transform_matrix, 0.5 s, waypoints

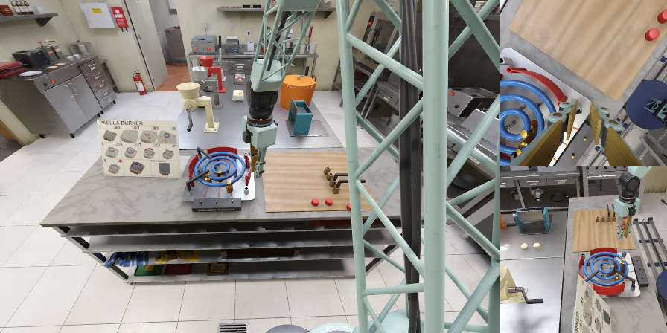R 662 164 167, 1 2 -100, -90 -44 -2, 27. Camera 63 208 726, 75 -2 -67, -3 -100 0
matrix: 0.438 -0.899 0.009 0.662 -0.899 -0.438 0.025 0.164 -0.018 -0.019 -1.000 0.167; gripper: 0.027

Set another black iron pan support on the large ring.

matrix: 0.235 -0.972 0.004 0.661 -0.972 -0.235 0.014 -0.034 -0.013 -0.007 -1.000 0.161
